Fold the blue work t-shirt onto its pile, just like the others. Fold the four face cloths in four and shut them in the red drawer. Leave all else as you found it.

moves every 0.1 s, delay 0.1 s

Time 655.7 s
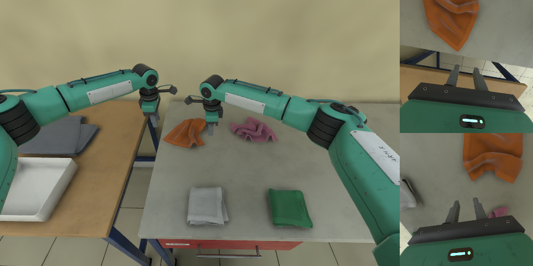C546 R511640384500600500500500600033e585579326 L452633389500600501499501400034e390568319 E500546

R490498487 L490499486 B513490500
R489499487 L489500487 B512489500
R489499486 L489499487 B512489499
R490499486 L491498486e490497494 B512490500
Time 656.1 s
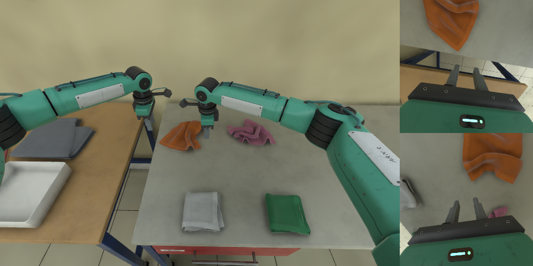C546 R507640379500600500500500600033e584579326 L447633384500600500499500400034e384568316 E500546

R491499487 L491498487500499501500 B512490500
R491499488 L491499488 B511491500
R492499490 L492499490 B510492499
R493499491 L493499490 B509493500
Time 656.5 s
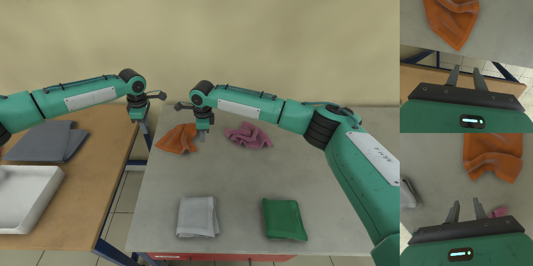C546 R503640374500600500500500600033e583580326 L444632380500600501500501400034e380566313 E500546

R494499491 L493499491 B507493500
R496499493 L496499493 B506495500
R497499494 L498498495 B504496500
L499498497 B503498500
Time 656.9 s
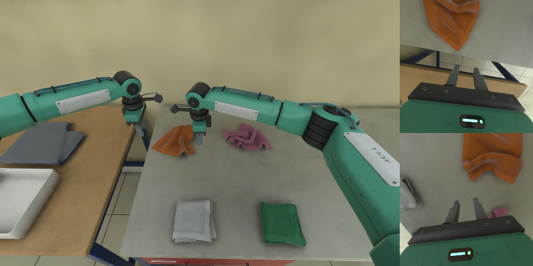C546 R500640371500600500500500600033e582580326 L441633377500600501499501400034e376566310 E500546

L499499498
hold
hold
hold
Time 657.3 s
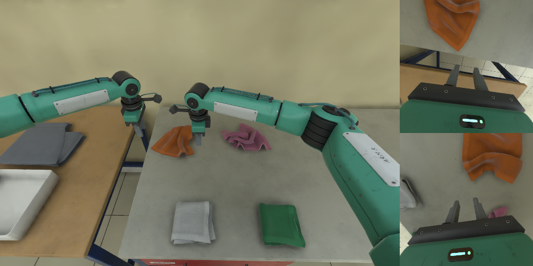C546 R500640371501600500500500600033e581580326 L441632376500600500499500400034e376566310 E500546

R501499499
hold
hold
R498506501501496500500 L502509502501505500500
R494513503501493500500 L504519506501510500500
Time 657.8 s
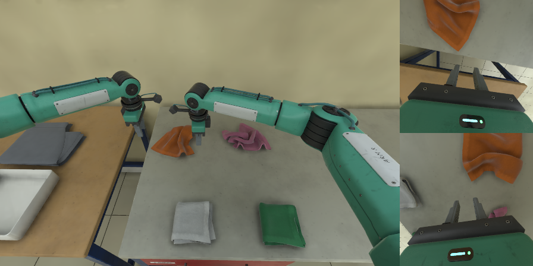C546 R500640371500600500500500600033e581581326 L441633376500600501499501400034e376567310 E500546

R492518505501492501500 L505524508501512500500
R492517506501491501500 L504523508501512500500
R493516505502491500500 L505523507502512499500
R492516504502491500500 L505523507502512499500
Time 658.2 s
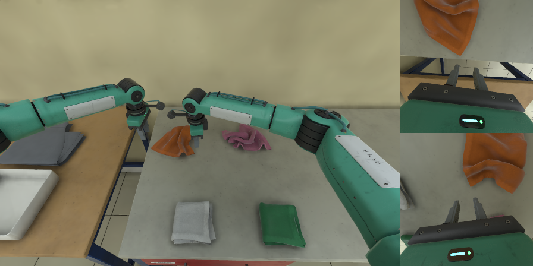C546 R497647373500600501489499599033e577584326 L442642379500600501484501401034e379571312 E500546

R492517504501491501500 L505523508502512500500
R493517505501491501500 L505523508501512500500
R493516505502491501500 L505523508501511500500e513511506
R492516504502492500500 L505523507502511499500e513510507
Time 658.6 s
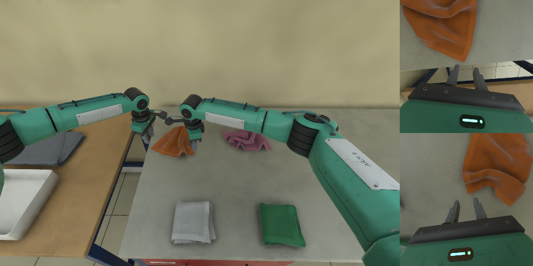C546 R493655376499600503474497597033e572588325 L444653384501600503465503406034e384577314 E500546

R492516504501492500500 L504523507502512500500
R493515504501492500500 L504522507501511500500
R496509503501495501500 L503513504501507500500
hold
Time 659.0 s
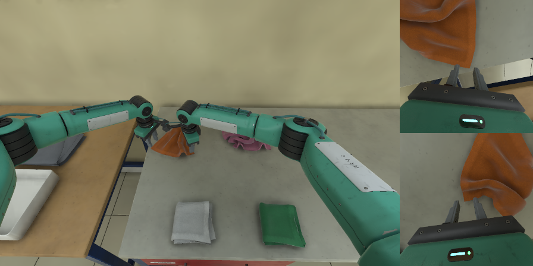C546 R490661378498600504465495593033e568590325 L445662387502600504452505412034e387580316 E500546

L501498499
hold
hold
L501499499
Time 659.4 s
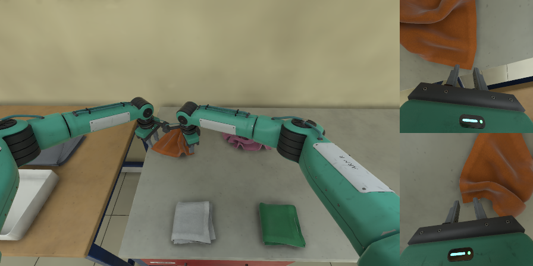C546 R489662378498600505463495593033e567591325 L445663387502600505450505414034e388581316 E500546

R501502499 L501501499
R501506499500501500500 L501505499
R502510499500502500500 L501508499
R502511500500502500500 L502510499
R502510500500502499500 L502509499
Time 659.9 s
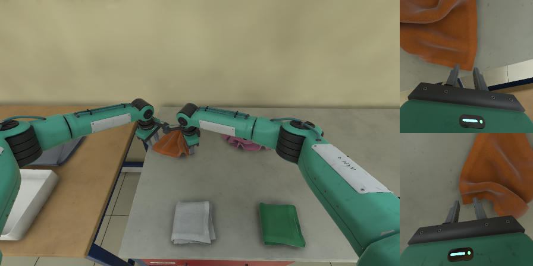C546 R489665379498600505465495593033e566593324 L445666387503600505450505414034e389583316 E500546

R501510500500502499500 L501509499
R502508499500502500500 L500506499
R502504499 L501503498
hold
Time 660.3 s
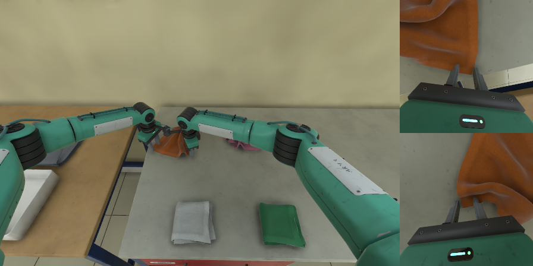C546 R490669379499600504467495594033e565594324 L446670387502600505450505414034e390584316 E500546

L501499499
hold
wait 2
R501498499
hold
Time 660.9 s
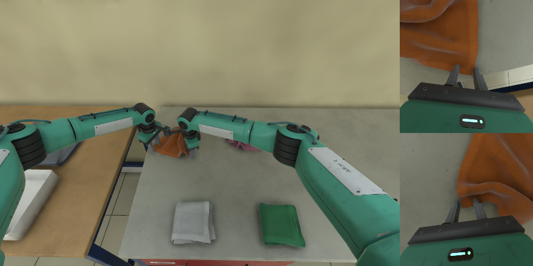C546 R490669379499600505467495594033e565594324 L446670387502600505450505414034e390585316 E500546

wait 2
R501500499 L501500499
R501503499 L501502499
R501504499 L501504499
R501503499 L500503499
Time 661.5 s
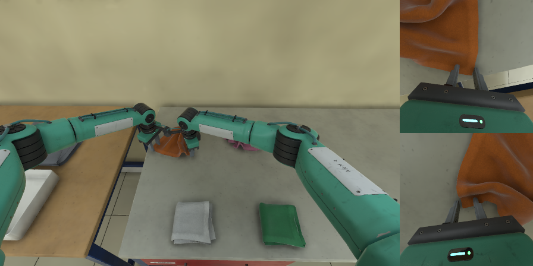C546 R490670379499600504467495594033e565595324 L446671387502600505450505414034e390585316 E500546

R501502499 L501502499
hold
hold
hold
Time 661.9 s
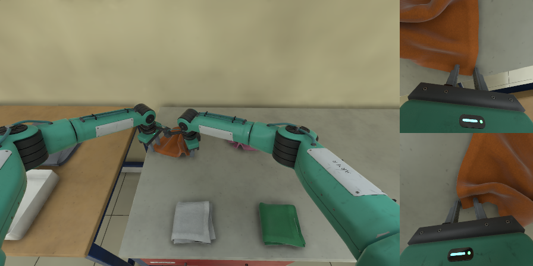C546 R490671379498600505467495594033e565595324 L446671388502600505450505414034e390585316 E500546

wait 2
L501501499
R501502499
R501502499500500500495 L501501499500500500494
R501501500
R501501500500500500494 L501501500500500500490
R500501501 L502501501
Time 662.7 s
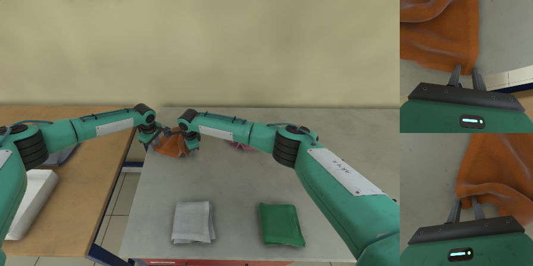C546 R490671380498600506467494594023e565595324 L446671388502600504450505414024e390585316 E500546

R500502502499500500494 L503501502500500500493
R500501503 L503501503
R500501502500500499495 L503501503501500500494
R499501503 L503501503
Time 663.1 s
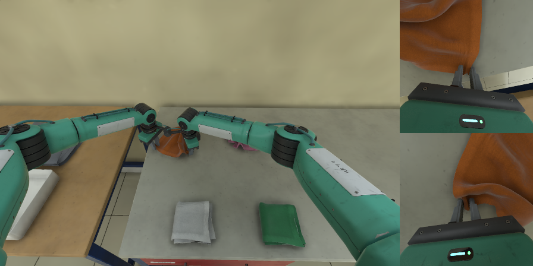C546 R489671381498600505467495594011e563595324 L446671389502600504450505413012e392586317 E500546

R500501503500500500497 L503501502500500500496
R500501503 L503501502
R500501502500500500495 L503501502
hold
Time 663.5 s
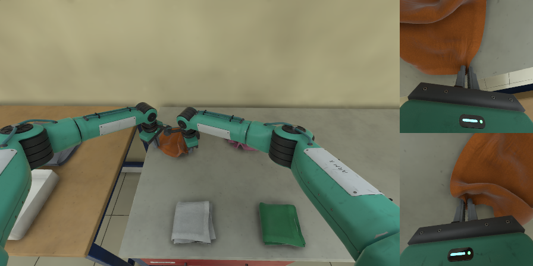C546 R489671382498600505467494594004e562595324 L447671390502600505450505414007e393586318 E500546

R501502500
R501501500 L501502500
hold
L501501499
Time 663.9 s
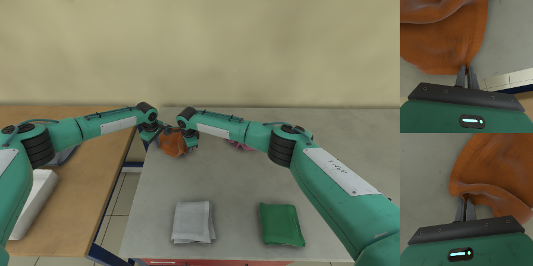C546 R489671383498600505467494594004e561595324 L447671391503600505450505414007e393586318 E500546

L501501499
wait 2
R504495498499502500500 L501495498499498500500
R507489498498504500500 L502488497499495500500
R510483498498505500500 L502482496499493501495
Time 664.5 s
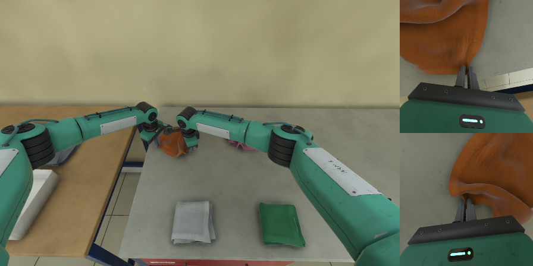C546 R489669382499600505469495595004e563594324 L448670390503600504452505413006e393585317 E500546

R510480496498504499500 L502479495498492501500
R510479495498504499500 L503479494498493501500
R510479496498505500500 L503479494498493501500
R512479497498505500500 L503478495498493501500
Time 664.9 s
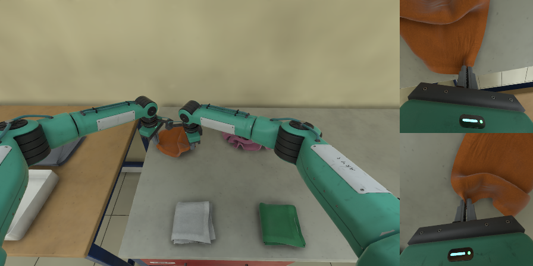C546 R493662381500600502475498597004e568591325 L448662389501600502461502408003e391581317 E500546

R513478496498505499500 L503477495498493501500
R513476496498504500500 L504475494499493501500e499488502
R513474496499504500500 L505474493500493500500e498487502
R516473496500504500500 L506472491500494500500
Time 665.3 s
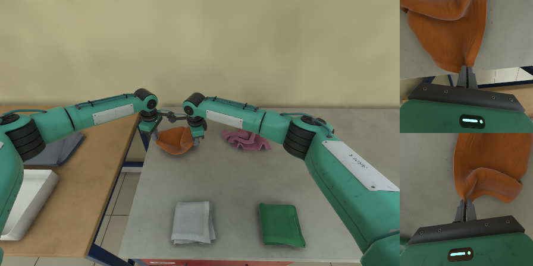C546 R498652380500600500481500598004e574587325 L449652386500600500471500404003e390576318 E500546

R516472495500504500500e517485501 L507471491500494500500
R518470496499504500500 L508470491499494500500
R518468496499504500500 L509469491499493500500
R517469495500504500500 L509469490500493500500
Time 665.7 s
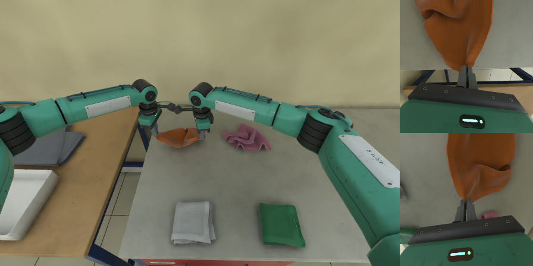C546 R505641378500600499486501599004e583581326 L452641383500600500479500402003e388571317 E500546

R517469494500504500500 L509468490500494500500
R516470494500504500500 L509469489500494500500
R515470495500504500500 L508470489500494500500e501486502
R514471494500504500500 L508471490500495500500
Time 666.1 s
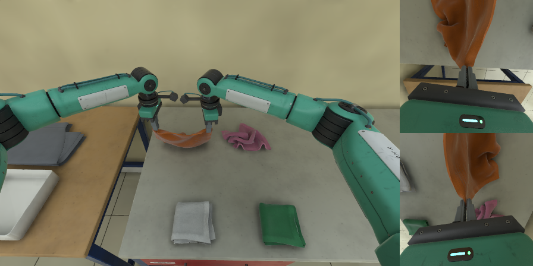C546 R511628377500600500492500600004e590576325 L456628379500600500488500401003e386566317 E500546

R513472493500503500500e511486499 L508472490500496500500
R513472493e510486499 L508472490
R512473493499502500500e508488499 L508472490499498500500
R511472493e509488498 L508473490499497501500
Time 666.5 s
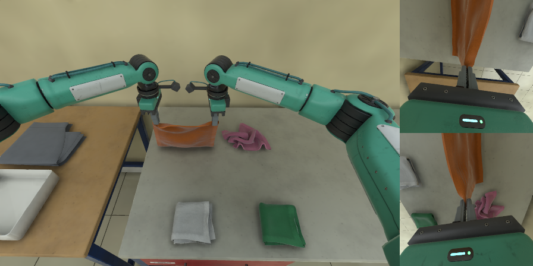C546 R516618374500600500495500600004e594571324 L458618376500600501493501400003e386561317 E500546

R510473492500502500500 L508473490500497501500
R511473492500503500500 L508473489500498500500
R510473491500503500500 L508473489500498500500
R509473491 L508474489500497500500
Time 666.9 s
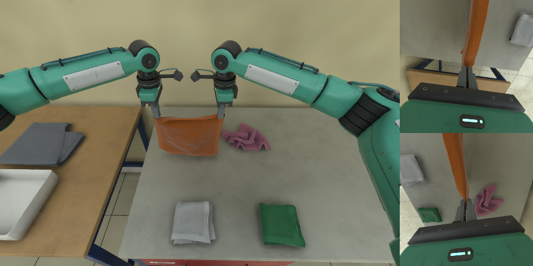C546 R521606371500600499499501600004e600565322 L462605371500600500496500400002e386555318 E500546

R508476492500502500500 L508476490500497500500
R505485494 L505484493
R502494497
L500499499
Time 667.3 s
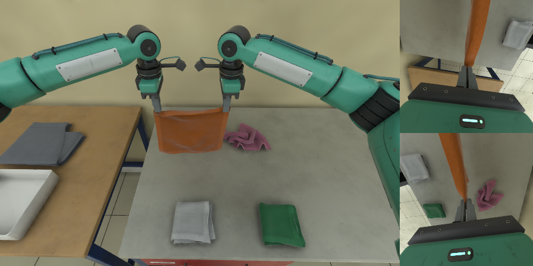C546 R523598369500600500500500600004e602562322 L464598368500600500499500400002e387553318 E500546

hold
hold
hold
L500499498
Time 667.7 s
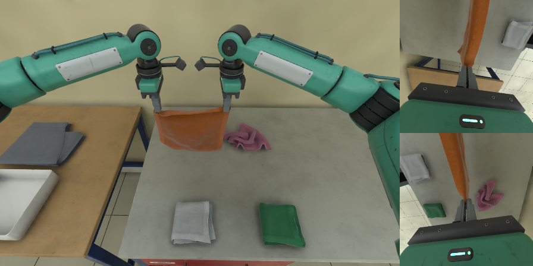C546 R523598368500600499500501600004e602562322 L464598368500600500499500400002e387553318 E500546

R500499498 L499499498
Le502497501
hold
hold
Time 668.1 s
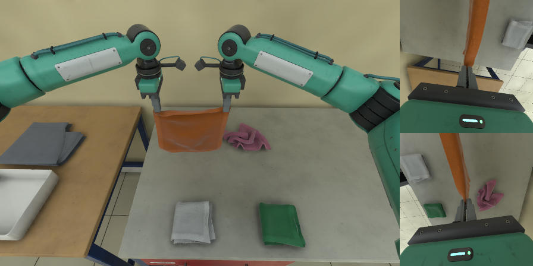C546 R523598368500600500500500600004e602562322 L464598368500600500499500400002e387552318 E500546

hold
hold
hold
hold
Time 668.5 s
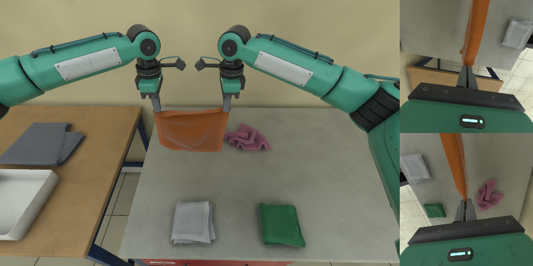C546 R523598368500600500500500600004e602562322 L464598368500600500499500400002e387552318 E500546

hold
hold
hold
hold
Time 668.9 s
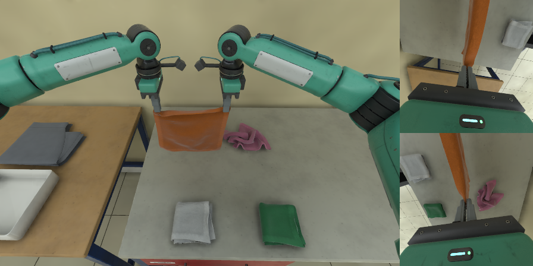C546 R523598368500600500500500600004e602562322 L464598368500600500499500400002e387552318 E500546

hold
hold
hold
hold
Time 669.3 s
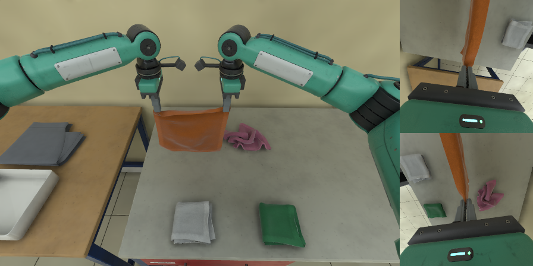C546 R523598368500600500500500600004e602562322 L464598368500600500499500400002e387552318 E500546

hold
hold
hold
R501508500 L500508501
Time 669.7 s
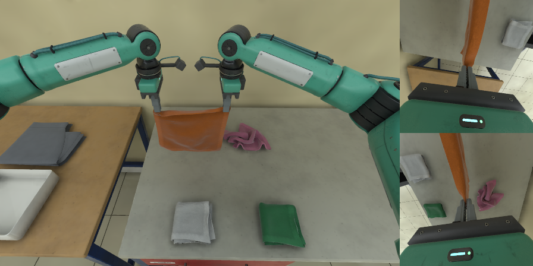C546 R523598368500600500500500600004e602562322 L464598368500600500499500400002e387552318 E500546

R501517502 L500517503
R501523502 L500522503
R500522501 L500521501
R501520499501500499500e499507500 L500520499
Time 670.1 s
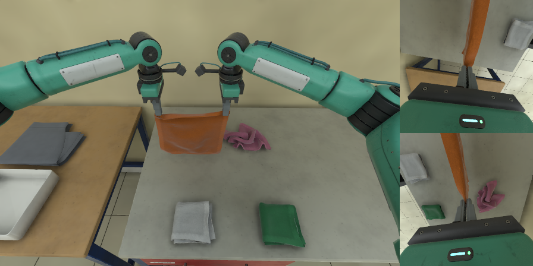C546 R523605369500600499500501600004e602567321 L464605370500600500499500400002e387556318 E500546

R501518499 L500519498
R501518496 L500519496
R500519493 L500519494
R500518490 L501518490500499500500
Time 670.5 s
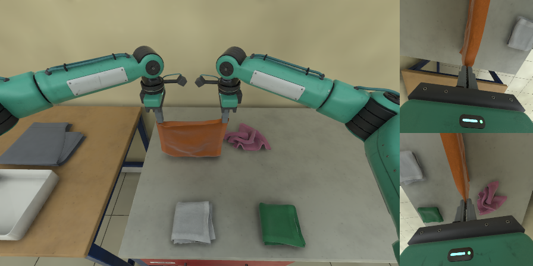C546 R524613369501600500500500600004e603570321 L464613369500600500499500400002e386560318 E500546

R500517486 L501517486
R500516484 L500516484e494506496
R500515483 L500515483
R501515483 L500514483
